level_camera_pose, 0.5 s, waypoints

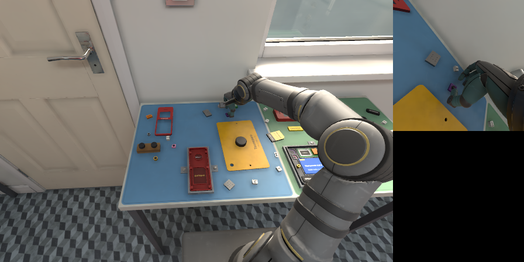R 124 510 560, 0 100 0, -18 0 98, 15, tips 14 20 90, 14 59 92, 5 36 62. Base. Head -3 48. Camera 1327, 0 74 67, 100 0 0
R531627390500600500482500598015t500500500i500500500m500500500 B500500500 E500500

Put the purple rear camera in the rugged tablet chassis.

R531630390500600500473500596016m500500499 E499500
